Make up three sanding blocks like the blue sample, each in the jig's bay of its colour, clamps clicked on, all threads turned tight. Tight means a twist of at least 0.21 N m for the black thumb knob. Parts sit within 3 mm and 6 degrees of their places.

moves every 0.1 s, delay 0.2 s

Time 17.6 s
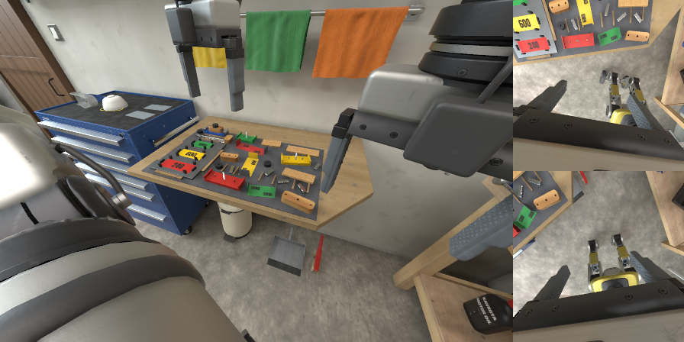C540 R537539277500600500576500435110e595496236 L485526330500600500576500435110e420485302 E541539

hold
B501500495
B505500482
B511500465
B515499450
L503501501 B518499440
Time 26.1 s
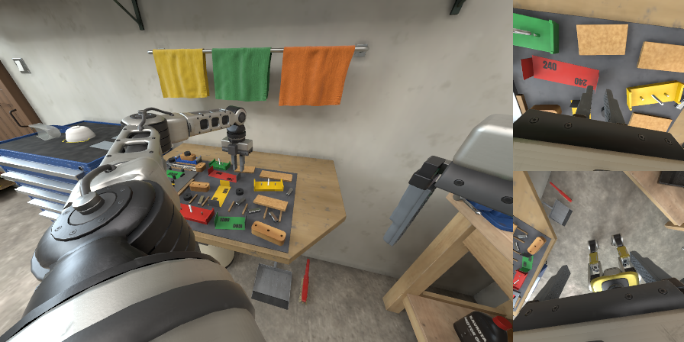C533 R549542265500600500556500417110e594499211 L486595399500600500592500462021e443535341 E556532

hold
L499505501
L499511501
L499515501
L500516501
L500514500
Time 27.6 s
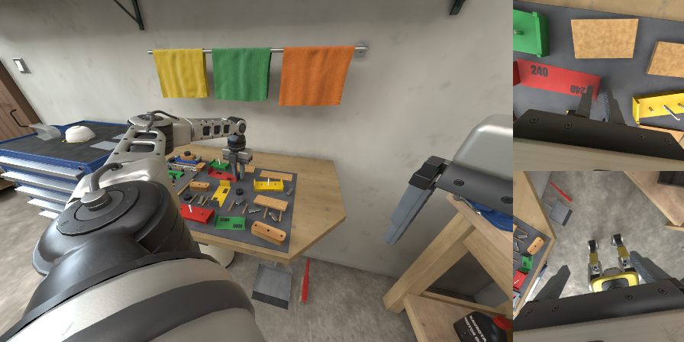C533 R549542265500600500556500417110e594499211 L486604400500600499592500462021e444536342 E556532

hold
L500495500
L500485500
L495477497
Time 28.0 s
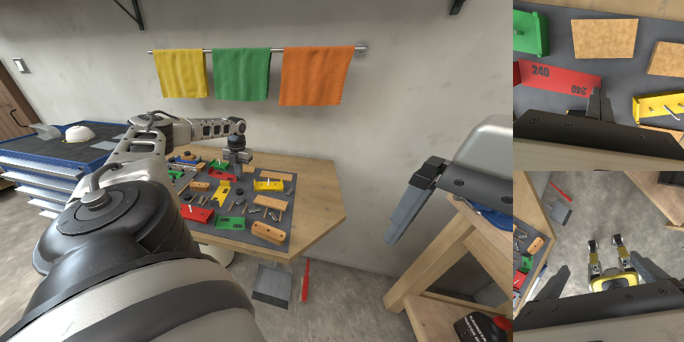C533 R549542265500600500556500417110e594499211 L486603399500600499592500462000e444536342 E556532

L485476492500499500500
L474479485
L463483479500498499500
L455487475500497499500e460512470
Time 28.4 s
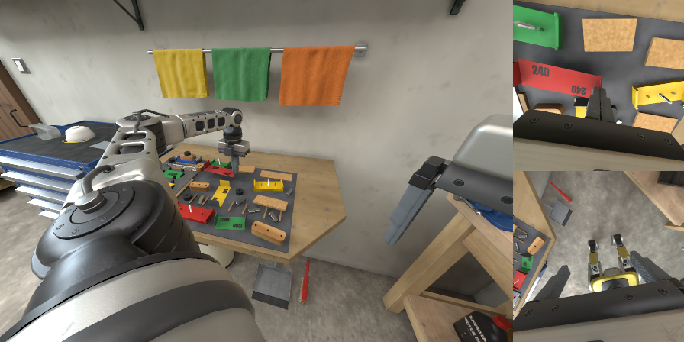C533 R549542265500600500556500417110e594499211 L479594396500600499593500462000e437536338 E556532

L453490473e463515469
L454493473499498499500e467516467
L453495473499497499500e471513467
L453497473499497500500e474513465
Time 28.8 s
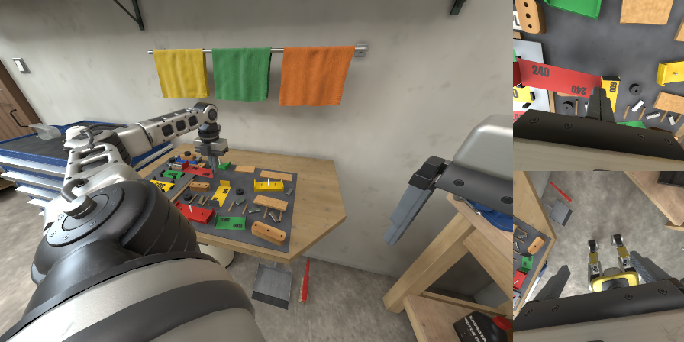C533 R549542265500600500556500417110e594499211 L459589385502600500594498466000e420542324 E556532

L453498472499498500500e476505464
L453500473499498499500e477498462
L453501473499497499500e480496462
L455503474e483492463
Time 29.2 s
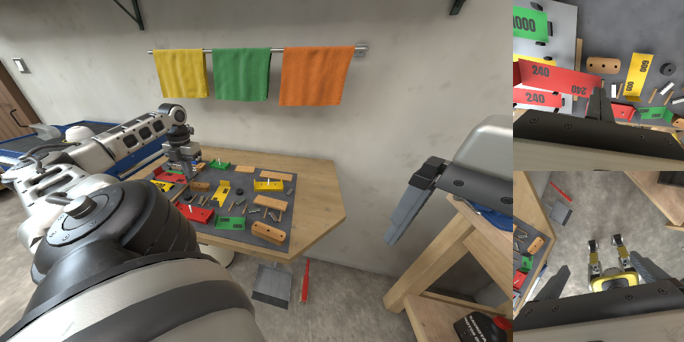C533 R549542266500600500556500417110e594499211 L439588373503600499595497470000e409545308 E556532

L458505477500498500500e487493467
L467508482500498500500e491497473
L479510488e495501482
L489509493499499500500e498502491
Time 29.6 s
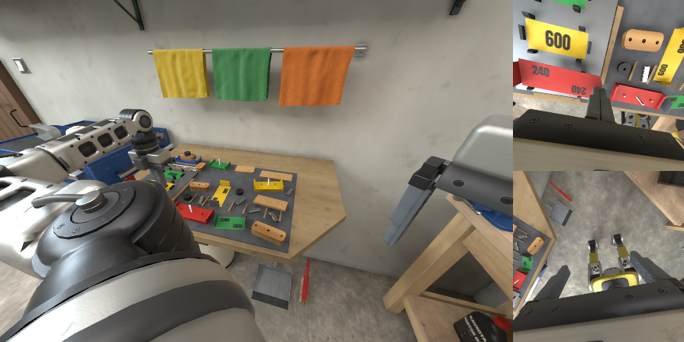C533 R549541266500600500556500417110e594499211 L421590363504600499596496473000e403543294 E556532

L496506498e500503498
L499504500e500501499
hold
L500501500
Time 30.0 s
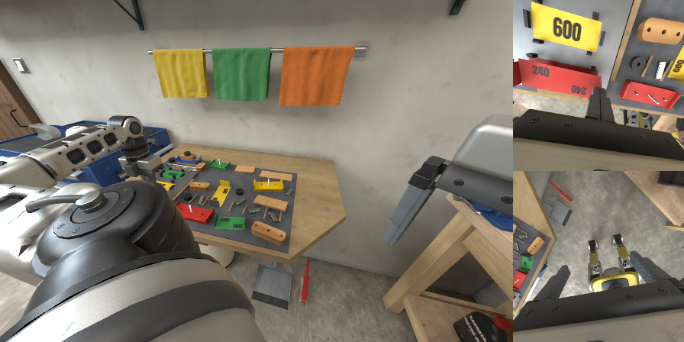C533 R549542266500600500556500417110e594499211 L418593361504600498596496474000e403544291 E556532

hold
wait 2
L500505501
L499511501500500501500
L499511501
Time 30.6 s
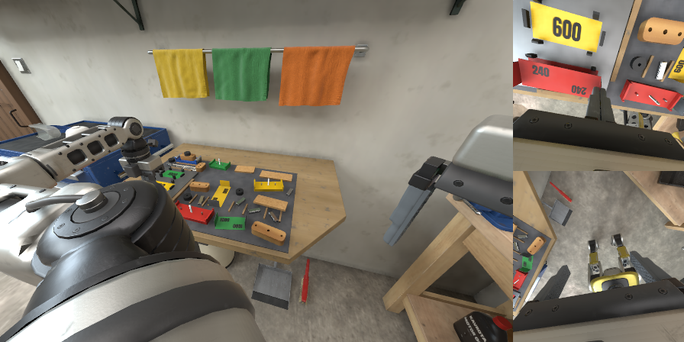C533 R549542265500600500556500417110e594499211 L418594361504600498596496474000e403544291 E556532

L500509500
L500507500
L499506500
L498503501
